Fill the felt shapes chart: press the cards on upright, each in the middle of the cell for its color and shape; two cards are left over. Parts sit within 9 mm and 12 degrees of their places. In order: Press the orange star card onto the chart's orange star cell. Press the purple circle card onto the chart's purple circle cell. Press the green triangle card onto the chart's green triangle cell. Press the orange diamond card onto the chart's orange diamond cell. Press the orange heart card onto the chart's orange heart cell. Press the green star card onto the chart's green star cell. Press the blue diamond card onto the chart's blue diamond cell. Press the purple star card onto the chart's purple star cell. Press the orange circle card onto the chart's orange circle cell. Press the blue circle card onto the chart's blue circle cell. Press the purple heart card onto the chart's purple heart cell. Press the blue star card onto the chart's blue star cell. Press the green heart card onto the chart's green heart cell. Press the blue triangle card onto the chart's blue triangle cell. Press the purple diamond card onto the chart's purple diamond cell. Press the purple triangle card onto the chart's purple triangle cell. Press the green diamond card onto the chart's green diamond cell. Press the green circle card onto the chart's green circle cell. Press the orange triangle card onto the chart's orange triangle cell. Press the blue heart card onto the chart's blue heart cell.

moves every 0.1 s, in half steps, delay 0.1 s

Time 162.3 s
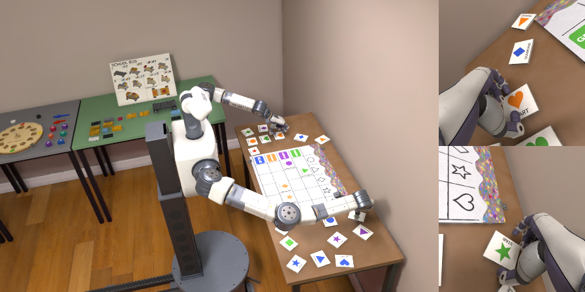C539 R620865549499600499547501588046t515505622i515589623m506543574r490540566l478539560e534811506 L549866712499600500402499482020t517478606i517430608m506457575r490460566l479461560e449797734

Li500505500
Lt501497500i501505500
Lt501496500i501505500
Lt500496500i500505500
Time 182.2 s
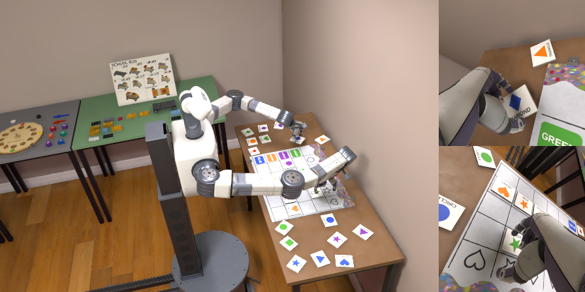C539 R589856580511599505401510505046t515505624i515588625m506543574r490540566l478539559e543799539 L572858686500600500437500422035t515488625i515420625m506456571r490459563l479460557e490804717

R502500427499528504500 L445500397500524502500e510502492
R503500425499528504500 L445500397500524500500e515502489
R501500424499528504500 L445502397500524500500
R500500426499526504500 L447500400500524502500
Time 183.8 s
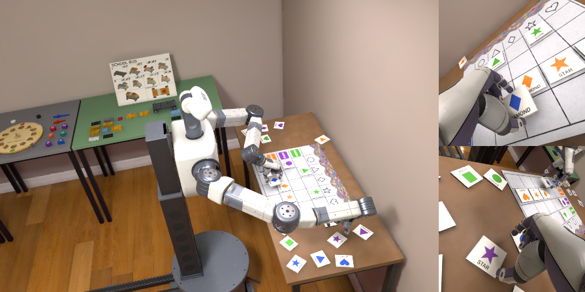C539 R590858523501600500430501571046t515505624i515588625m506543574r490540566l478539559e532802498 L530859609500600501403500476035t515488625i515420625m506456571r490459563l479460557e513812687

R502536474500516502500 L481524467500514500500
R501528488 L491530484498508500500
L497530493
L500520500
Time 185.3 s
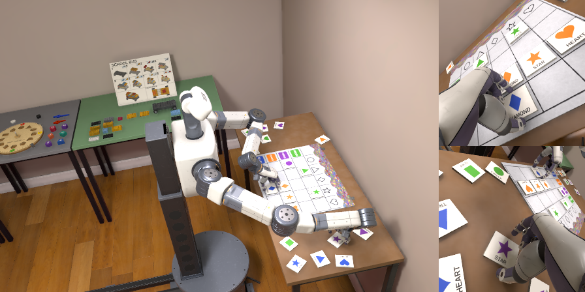C539 R590864518500600500437500578046t515505624i515588625m506543574r490540566l478539559e530804496 L526865602500600500401500484035t515488625i515420625m506456571r490459563l479460557e515815680

R498514500t500506500i500495500 Lt501498500i500502500
R498526500 Lt500499500i500501500
R498524500t500505500i500495500 Lt500501500i500499500
R500512502t500504500i500495500 L500496500t500503500i500497500
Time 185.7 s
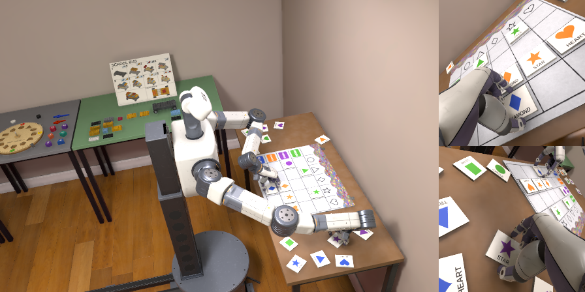C539 R590867518500600500437500578039t515510624i515584625m506543574r490540566l478539559e530805496 L526865602500600500401500484035t515488625i515420625m506456571r490459563l479460557e515815680

Rt500502500i500498500m500500499 L496488499
Rt500502500i500498500m500500498r500500499l501500499 L490482498501500504500
R502504498t500502500i500497500m500500498r500500498l501500498 L471484493499502512500i500498500m500500501r500500501l500500501e508488494
Rm500500498 L457490490498500520500m500500502r500500502e512476490
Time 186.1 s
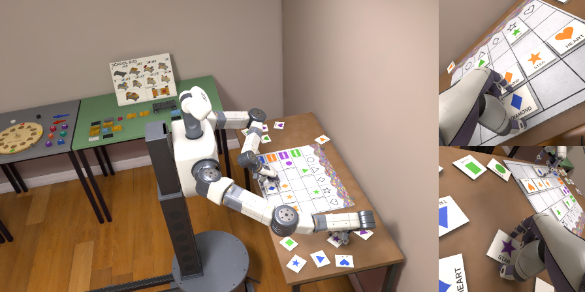C539 R590867518500600500437500578036t515512624i515583625m506543573r490540565l479539559e530806497 L525862602498600500401498484039t515490625i515417625m506456571r490459563l479460557e515814680

R500502500r500500498 L459498491496500518500m500500503l500500502e512472490
R500500500m500500499 L473506494497500512500r500500502e508480492
R500498500t500502500i500497500 L486524497499500506500r500501501l500501501e507484497
R500492500 L494534499t500499500e503496497
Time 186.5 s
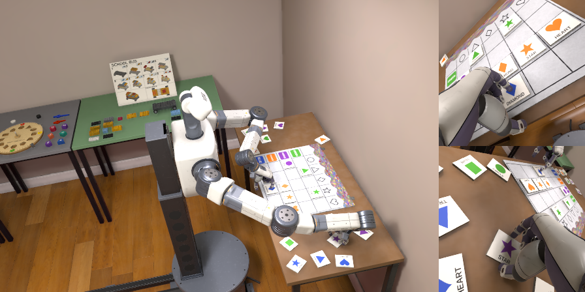C539 R590867518500600500437500578035t515513624i515582625m506543571r490540563l479539557e530806497 L518862600489599498402488484040t515491625i515416625m506457574r490459565l479460559e518810679

R500482500 L498512500
R502478498t500503500 L496492501i501499501
R504484499t500499500m500500503r500500502l500500502 L500486502
R502490500 Li501501501
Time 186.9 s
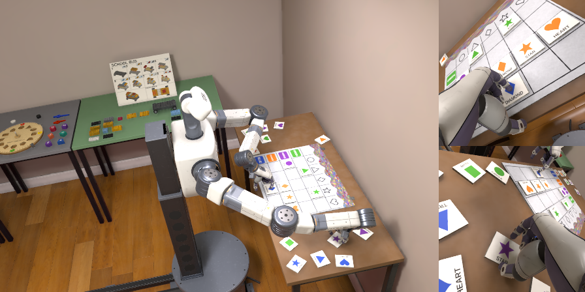C539 R590864518500600500437500578031t515515624i515580625m506543571r490540563l479539557e530805495 L517862600489599498402489484039t515490625i515416625m506457574r490460566l478461559e519808678

Rr500500502
Rr500500502l500500501 Lr500500501
hold
Rt500489500i500511500 L506494510t500507500i500493500
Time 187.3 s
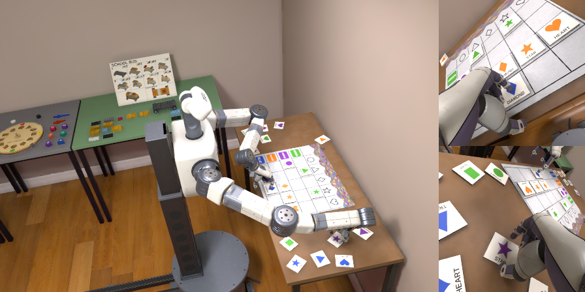C539 R590863518500600500437500578033t515513624i515580625m506543574r490540566l479539559e530804495 L517861600488599498402488484039t515490625i515416626m506457574r490460566l478461559e519807678

R500502500 L513484525
R500502502i500509500 L518476549500500498500i500495499
R500504502500498500500 L520478574501500496500e469466581
R500504502 L520484595501500496500e450466602
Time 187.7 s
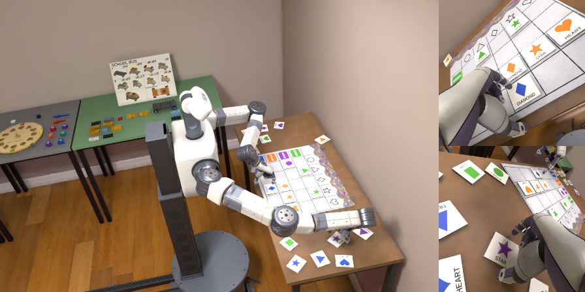C539 R590863518500600500437500577049t515503624i515591626m506543574r490540566l479539559e530804495 L520858607489599498402488484049t515497625i515410626m506457574r490460566l478461559e517805684

R500504502500498500500 L518492611501500496500e430466620
R500502502500498500500 L516496618
L516498620501500496500
L516500620501500496500
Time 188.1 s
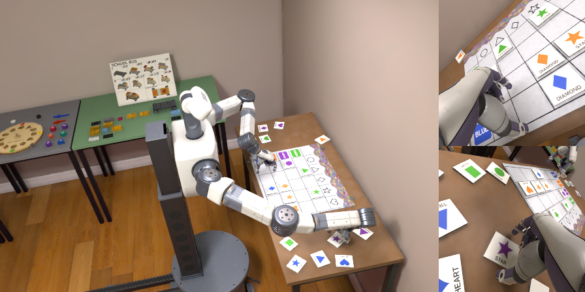C539 R590864519500600500436500576050t515502624i515591626m506543574r490540566l479539559e530804496 L524856628491600498402491484049t515497625i515409625m506457574r490460566l478461559e504798705

L516500620501500496500e376474597
L510500619501500496500e371472582
L504500618e368474567
L492500617501500496500
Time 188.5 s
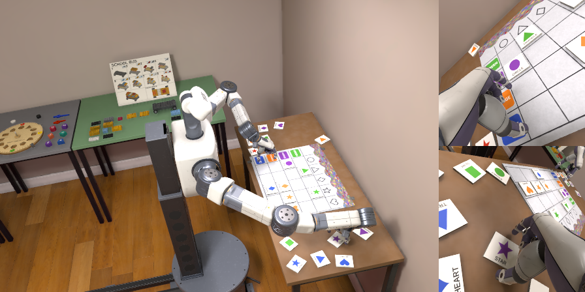C539 R590864519500600500435500576050t515502624i515591626m506543574r490540566l479539559e530804496 L526856652493600499402493484049t515497625i515409625m506457574r490460566l478461559e481794725

L482500617501498496500
L473500613501498496500
L467500611501500496500
L462502612501500496500
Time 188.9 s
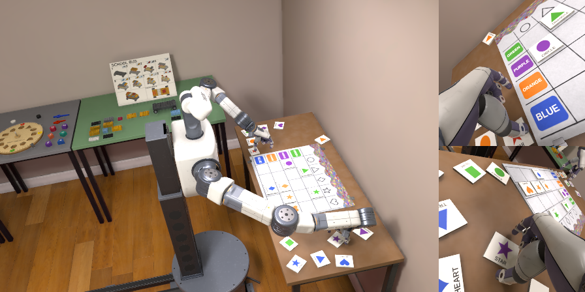C539 R590864519500600500435500576050t515502624i515591626m506543574r490540566l479539559e530804496 L523856674496600499401496483049t515497625i515409625m506457574r490460566l478461559e452790734

L460506612501500496500
L462510606501498496500
L463514592
L466524570500500498500e428494484
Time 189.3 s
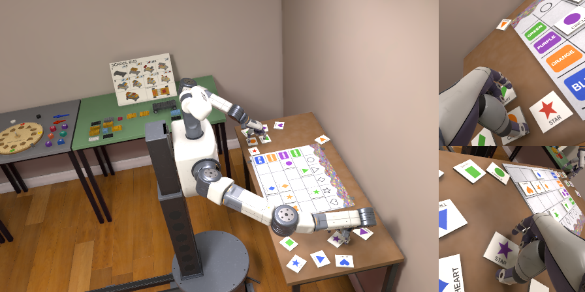C539 R590864519500600500435500576050t515502624i515591626m506543574r490540566l479539559e530804496 L515858695498600500401498483049t515497625i515409625m506457574r490460566l478461559e425787733

L467536548500500498500
L474534525500500498500
L486520509
L496506501
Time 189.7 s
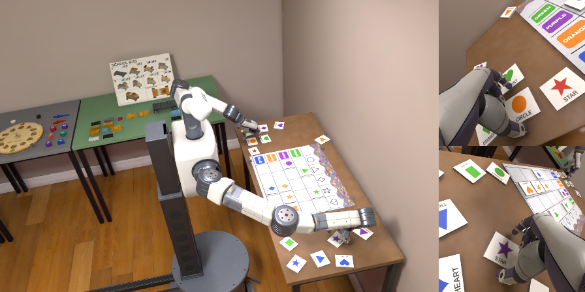C539 R590864519500600500435500576050t515502624i515591626m506543574r490540566l479539559e530805496 L509863704500600500401500483049t515497625i515409625m506457574r490460566l478461559e414786730

hold
hold
R500514500t500512500i500489500
R500526500e504504509
R500526500t500501500i500501500
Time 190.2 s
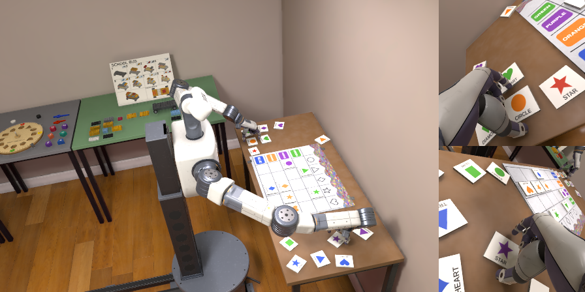C539 R590864519500600500435500576046t515505624i515588626m506543574r490540566l479539559e530805496 L509864704500600500401500483049t515497625i515409625m506457574r490460566l478461559e413786730

R502514500t500503500i500499500m500500499r500500498l500500499
Rt500503500i500499500m500500498l500500498
Ri500498500m500500497r500500497
Rt500503500
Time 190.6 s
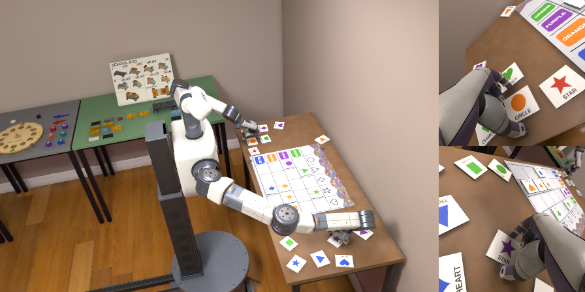C539 R590867519500600501436500576036t515512624i515582626m506543573r490540565l478539558e531805498 L509864704500600500401500483049t515497625i515409625m506457574r490460566l478461559e414785730

Rt500503500i500498500
Rl501501499
R500506500
R500504500
R500500500
R500494500
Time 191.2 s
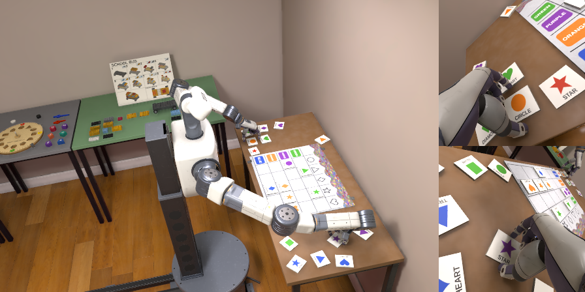C539 R590867519500600500435500576035t515513624i515581626m506543571r490540563l479540557e531805497 L509864704500600500401500483049t515497625i515409625m506457574r490460566l478461559e414785730

R500486500
R500476500t500503500
R500478500
hold
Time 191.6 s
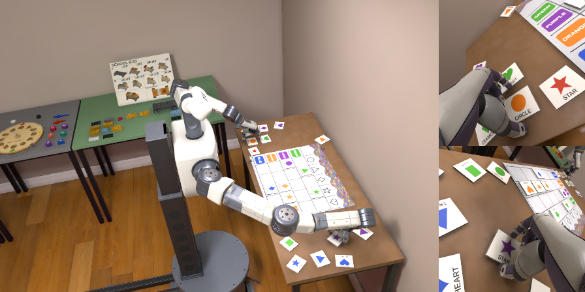C539 R590864519500600500435500576034t515513624i515582626m506543571r490540563l479540557e530804496 L509864704500600500401500483049t515497625i515409625m506457574r490460566l478461559e414785730

Ri500497500
R500500500
hold
R500498500500502500500
R499486506500510500500
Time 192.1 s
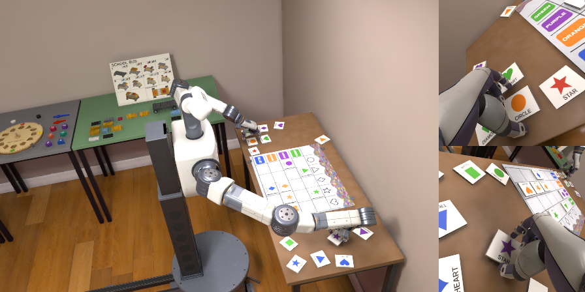C539 R590863519500600500436500576034t515513625i515581626m506543571r490540563l479540557e530804496 L509864704500600500401500483049t515497625i515409625m506457574r490460566l478461559e414785730

R495476513500522500500
R490472524500532500500
R486478534500538500500
R482486543500540500500
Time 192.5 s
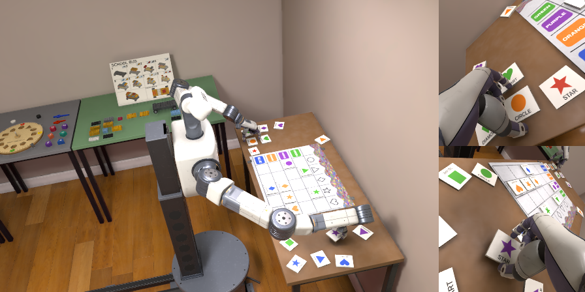C539 R589859522500600500448500586034t515513625i515581626m506543571r490540563l479540557e527803491 L509864704500600500401500483049t515497625i515409625m506457574r490460566l478461559e414785730

R481494547500542500500e465496455
R481498549500542500500
R481498549502542500500
R481500549502540500500
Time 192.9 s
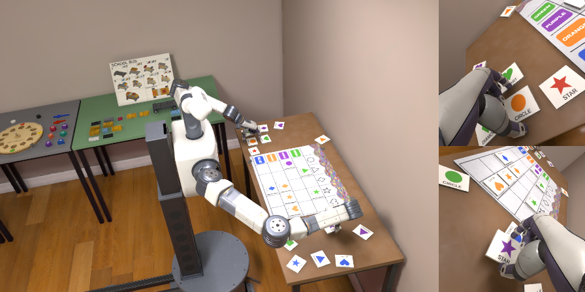C539 R585857531500600499474501597034t515513625i515581626m506543571r490540563l479540557e521803482 L509864704500600500401499483049t515497625i515409625m506457574r490460566l478461559e414785730

R481500549502540500500
R481500549500540500500
R481500549500542500500
R480500551500542500500
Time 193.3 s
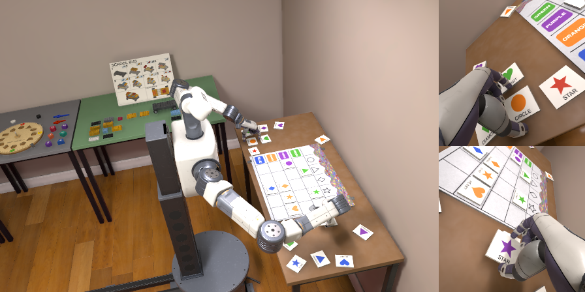C539 R582857541500600499501501600034t515513625i515581626m506543571r490540563l479540557e515803477 L509864704500600500401500483049t515497625i515409625m506457574r490460566l478461559e414785730

R479500549502542500500
R479500549502542498500
R481502549500542500500
R480500551500540500500
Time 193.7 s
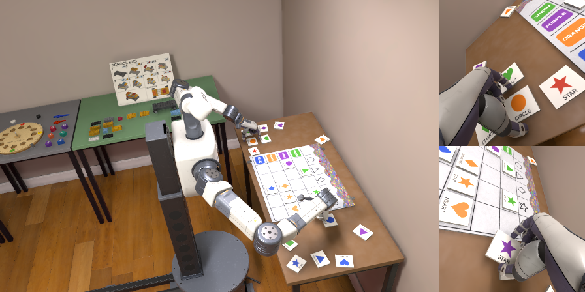C539 R578857550500600500529500596034t515513625i515581626m506543571r490540563l479540557e512802474 L509864704500600500401500483049t515497625i515409625m506457574r490460566l478461559e414785730

R480500551500540500500e504490501
R480500551502542500500
R481500549502542500500
R480500551500542500500
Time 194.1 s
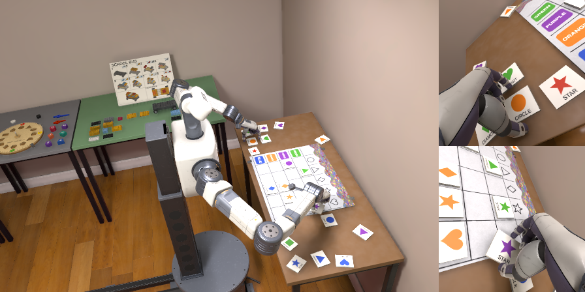C539 R574858560500600500554500584034t515513625i515581626m506543571r490540563l479540557e513801474 L509864704499600500401499483049t515497625i515409625m506457574r490460566l478461559e414785730

R480500551500542500500
R480500551500542500500
R481500549500542500500
R481500549500542500500
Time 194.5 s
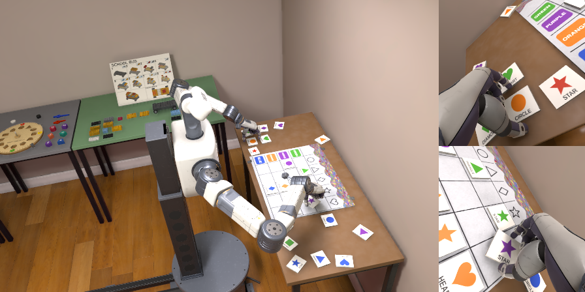C539 R570858570500600500575500566034t515513625i515581626m506543571r490540563l479540557e516803478 L509864704499600500401499483049t515497625i515409625m506457574r490460566l478461559e414785730

R483500549500542500500
R483502549500542500500
R483504549500542500500e538522558
R484506544500542498500e536520559
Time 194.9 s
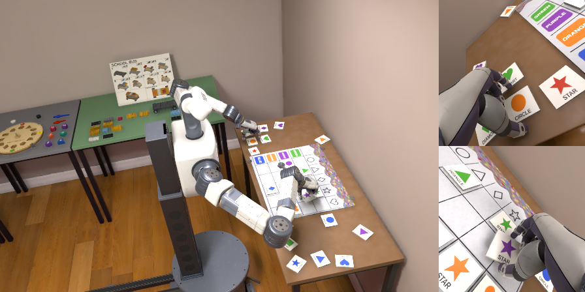C539 R566858580500600500590500543034t515513625i515581626m506543571r490540563l479540557e523808486 L509864704499600500401499483049t515497625i515409625m506457574r490460566l478461559e414785730

R485508538500538498500
R488518528500532500500
R492524519500524500500
R496532507500514500500
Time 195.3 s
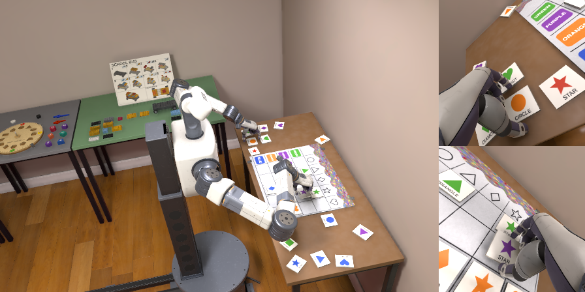C539 R564860586500600500598500520034t515513625i515581626m506543571r490540563l479540557e528812497 L509864704499600500401499483049t515497625i515409625m506457574r490460566l478461559e414785730

R500530502500506500500
R500520500
R500508500
Rt500503500i500498500
